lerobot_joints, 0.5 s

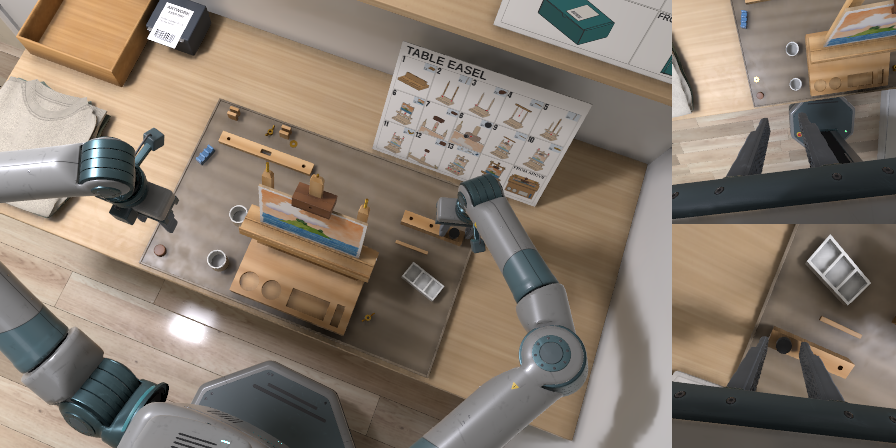R joints 105 29 -117 80 -73 73 -155, 705 -215 60, 0 0 -100, -34 94 0, 48. L joints 151 56 -113 122 132 -99 66, 390 298 366, 0 0 -100, 7 -100 0, 44. Torso joints 613. Camera 235 -135 1455, 25 12 -96, 43 -90 0
{"right_j1.pos": 104.5, "right_j2.pos": 29.4, "right_j3.pos": -117.4, "right_j4.pos": 80.0, "right_j5.pos": -73.3, "right_j6.pos": 72.6, "right_j7.pos": -155.0, "right_grip.pos": 37, "left_j1.pos": 151.2, "left_j2.pos": 55.8, "left_j3.pos": -113.0, "left_j4.pos": 121.8, "left_j5.pos": 132.4, "left_j6.pos": -98.5, "left_j7.pos": 66.2, "left_grip.pos": 34, "t1.pos": 613.4}

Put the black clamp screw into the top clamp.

{"right_j1.pos": 103.7, "right_j2.pos": 29.2, "right_j3.pos": -118.0, "right_j4.pos": 79.9, "right_j5.pos": -73.8, "right_j6.pos": 71.4, "right_j7.pos": -154.9, "right_grip.pos": 37, "left_j1.pos": 151.2, "left_j2.pos": 55.8, "left_j3.pos": -113.0, "left_j4.pos": 121.8, "left_j5.pos": 132.4, "left_j6.pos": -98.5, "left_j7.pos": 66.2, "left_grip.pos": 34, "t1.pos": 613.4}
